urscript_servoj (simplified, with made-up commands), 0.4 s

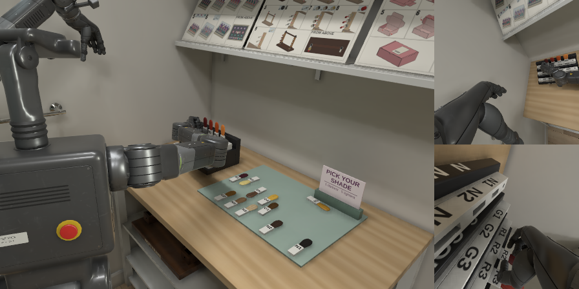R joints 74 53 -73 68 -4 -50 7, 689 -579 129, 26 -94 -21, 96 27 0, 15, tips 17 26 107, 17 68 108, 6 43 74, -10 40 66, -22 39 59. L joints 136 -9 -69 39 88 -90 25, 512 -123 508, 7 -4 -100, -86 50 -8, 96, tips 15 12 123, 21 -106 124, 4 -106 125, -13 -107 122, -28 -104 102. Torso joints 223. Base. Camera -660 -179 650, 87 -30 -39, -31 -95 3
right: servoj([1.2873, 0.9256, -1.2654, 1.1813, -0.0706, -0.8697, 0.1140])
right: rq_move(215)
right: set_thumb([0.017, 0.026, 0.107])
right: set_index([0.017, 0.068, 0.108])
right: set_middle([0.006, 0.043, 0.074])
right: set_ring([-0.010, 0.040, 0.066])
right: set_little([-0.022, 0.039, 0.059])
left: servoj([2.3713, -0.1566, -1.2114, 0.6820, 1.5433, -1.5697, 0.4325])
left: rq_move(0)
left: set_thumb([0.015, 0.012, 0.123])
left: set_index([0.021, -0.106, 0.124])
left: set_middle([0.004, -0.106, 0.125])
left: set_ring([-0.013, -0.107, 0.122])
left: set_little([-0.028, -0.104, 0.102])
set_torso([0.223])
set_base([0.000, 0.000, 0.0000])

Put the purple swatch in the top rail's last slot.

right: servoj([1.2949, 0.9643, -1.2390, 1.4334, 0.0897, -1.2369, 0.1538])
right: rq_move(235)
right: set_thumb([0.018, 0.030, 0.107])
right: set_index([0.018, 0.061, 0.108])
right: set_ring([-0.010, 0.040, 0.065])
right: set_little([-0.022, 0.040, 0.059])
left: servoj([2.3734, -0.1576, -1.2109, 0.6796, 1.5436, -1.5705, 0.4314])
set_base([0.000, 0.000, 0.0002])
